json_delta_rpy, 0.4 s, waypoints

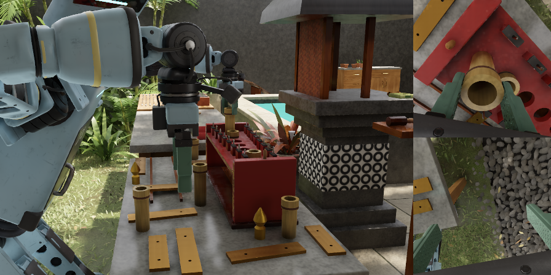R 352 -507 304, 0 0 -100, 0 -100 0, 110. L 618 425 261, 0 0 -100, 50 -87 1, 45. Base. Camera 306 -1151 506, 13 97 -22, 99 -14 -1

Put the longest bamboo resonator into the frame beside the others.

{"right": {"position": {"x": -0.1, "y": 0.0, "z": -0.4}}, "left": {"position": {"x": -1.0, "y": -0.3, "z": -69.2}, "rotation": {"roll": 0.0, "pitch": -0.1, "yaw": 0.0}, "grip": 0.33}, "base": {"forward": -0.1, "left": 0.2, "turn_left": 0.0}}
